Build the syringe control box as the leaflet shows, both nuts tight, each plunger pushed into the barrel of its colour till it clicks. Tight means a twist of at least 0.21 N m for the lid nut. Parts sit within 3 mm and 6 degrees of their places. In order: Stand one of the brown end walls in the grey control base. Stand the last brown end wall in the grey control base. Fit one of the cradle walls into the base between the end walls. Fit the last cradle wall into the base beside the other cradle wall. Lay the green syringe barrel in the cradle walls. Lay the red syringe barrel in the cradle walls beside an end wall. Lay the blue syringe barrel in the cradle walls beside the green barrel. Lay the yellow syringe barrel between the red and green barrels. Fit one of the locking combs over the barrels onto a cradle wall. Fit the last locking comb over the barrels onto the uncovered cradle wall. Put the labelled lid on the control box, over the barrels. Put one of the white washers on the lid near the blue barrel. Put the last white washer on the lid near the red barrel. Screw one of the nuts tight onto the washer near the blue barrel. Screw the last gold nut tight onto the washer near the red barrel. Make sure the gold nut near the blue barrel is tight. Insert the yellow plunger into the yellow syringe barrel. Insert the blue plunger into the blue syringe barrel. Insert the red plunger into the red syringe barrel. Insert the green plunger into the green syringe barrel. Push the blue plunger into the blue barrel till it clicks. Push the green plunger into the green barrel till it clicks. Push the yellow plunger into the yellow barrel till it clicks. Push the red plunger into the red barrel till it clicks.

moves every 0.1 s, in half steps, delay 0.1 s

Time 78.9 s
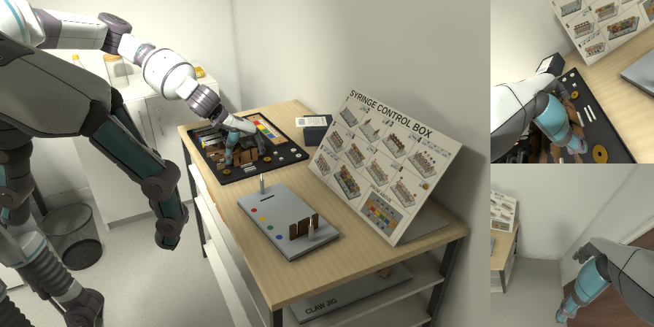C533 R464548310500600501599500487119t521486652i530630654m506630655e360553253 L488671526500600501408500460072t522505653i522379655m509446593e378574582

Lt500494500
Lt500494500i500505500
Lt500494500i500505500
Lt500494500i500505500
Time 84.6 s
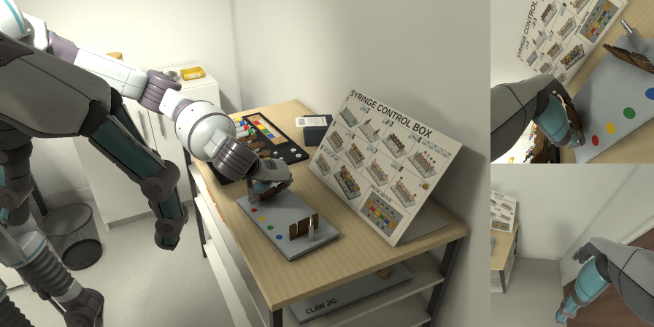C533 R464548310500600501599500487119t521486652i530630654m506630655e360553253 L505668469484590542412506453056t522493653i522389655m509444578e423608527

L502498506483496499500
L496496512473498488500
L491494518467500482500
L491496518466500480500e449494569
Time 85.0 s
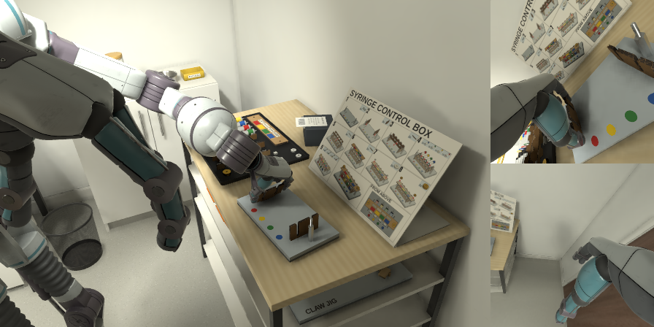C533 R464549310500600501599500487119t521486652i530630654m506630655e360553253 L505668469484594531413501451056t522493653i522389655m509444578e420609531

L490498516468500481500
L492500515469500483500
L494502513477500487500
L495502510484500490500
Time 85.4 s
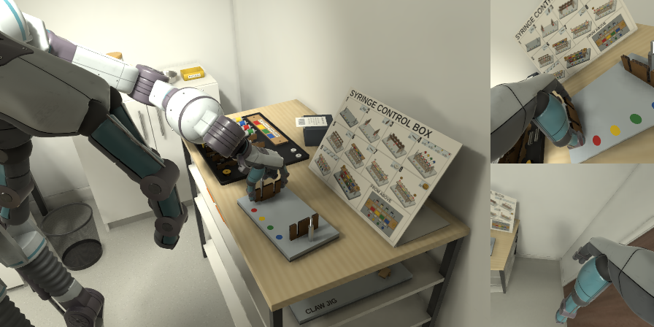C533 R464548310500600501599500487119t521486652i530630654m506630655e360554253 L504668472497600509413502451056t522493653i522389655m509444578e410608544

L497502505
L499502503496500499500
hold
hold
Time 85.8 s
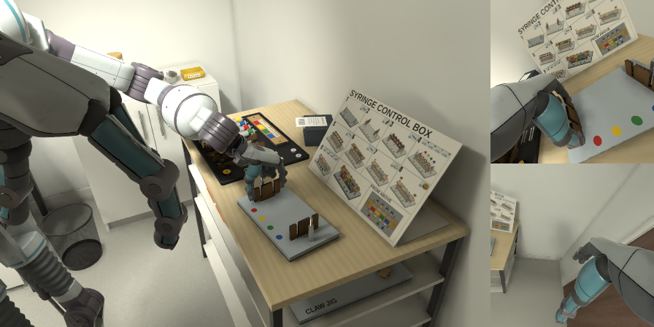C533 R464548310500600501599500487119t521486652i530630654m506630655e360554253 L503668473501600501413501451056t522493653i522389655m509444578e406607548

hold
hold
L500502500499500498500
hold
L500504500497500499500
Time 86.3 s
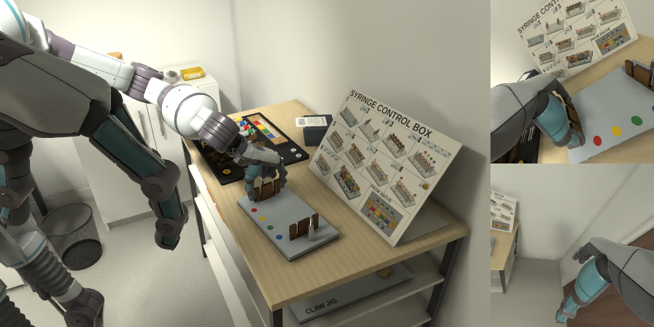C533 R464548310500600501599500487119t521486652i530630654m506630655e360554253 L504669473501600501413501451056t522493653i522389655m509444578e405607548

L500504500497500499500
L501506502497500499500
L500506500
L500504500
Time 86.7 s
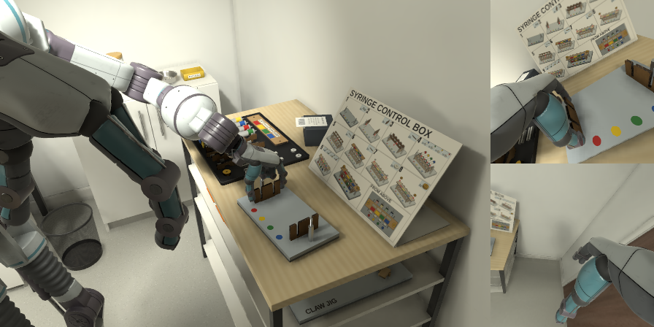C533 R464548310500600501599500487119t521486652i530630654m506630655e360554253 L504669473502600499413501451056t522493653i522389655m509444578e404608549

hold
hold
Lt501483500i501517500
Lt500501500i500501500
Li500499500
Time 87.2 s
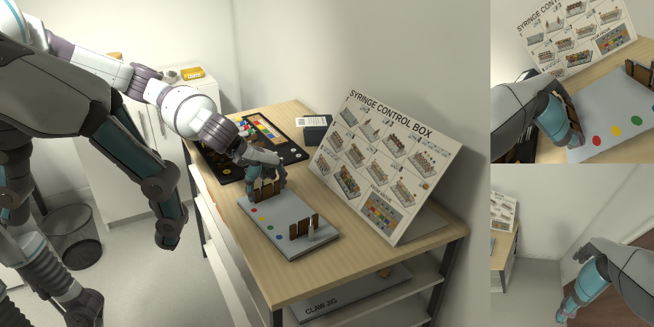C533 R464548310500600501599500487119t521486652i530630654m506630655e360554253 L504670473502600499413501451057t522493653i522389655m509444578e404608549

hold
L500502500t501500500i500500501
Lt500501500i500499500
Lt500505500i500496500m500500501
Lt499510500i500492500m500500503
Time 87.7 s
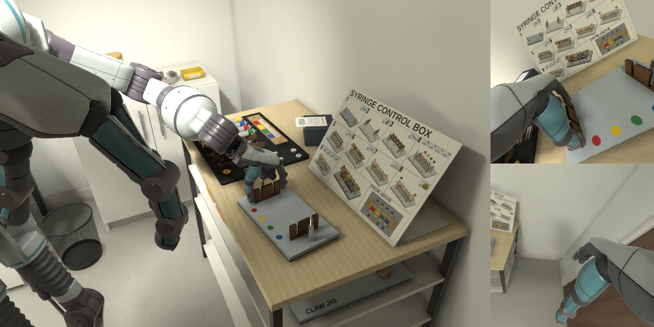C533 R464548310500600501599500487119t521486652i530630654m506630655e360554253 L504670473502600499413501451061t522496653i521386655m509444578e404608549

Lt500510500i500491500m500500509
Lt500505500i500496500m500501510
Li500501500m500501514
Lt500499500m500501511
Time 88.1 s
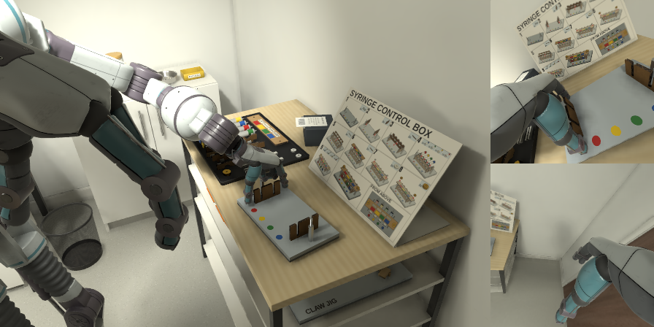C533 R464548310500600501599500487119t521486652i530630654m506630655e360554253 L504670473502600499413501451074t521506653i521378655m509445588e404608549

Li500501500m500499510
Lm500500502
Lm500500497
Lm500501495
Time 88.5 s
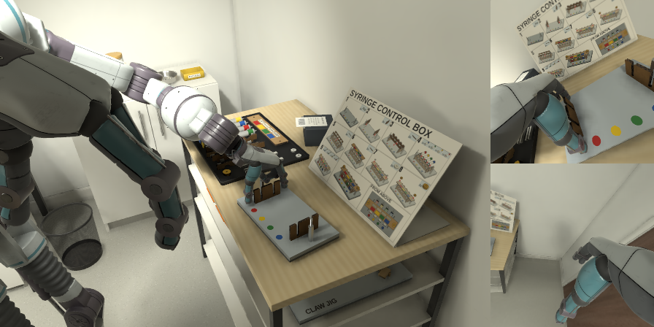C533 R464548310500600501599500487119t521486652i530630654m506630655e360554253 L504670473502600499413501451072t521505653i521379655m509445598e404608549

hold
L500494500
L500482500m500500499
L500466500
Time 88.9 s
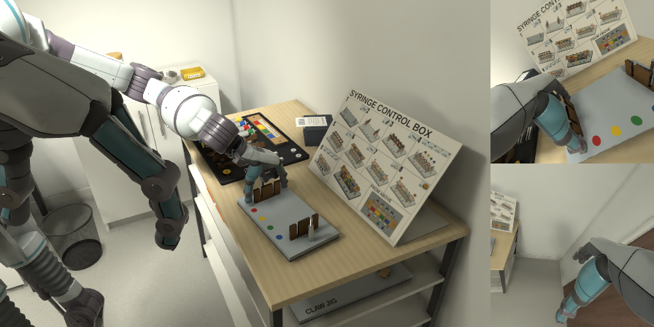C533 R464548310500600501599500487119t521486652i530630654m506630655e360554253 L504669473502600499413501451072t521505653i521379655m509446593e404608549

L500450500
L500436500e511476509
L500422500e516470510
L501424502e516472510
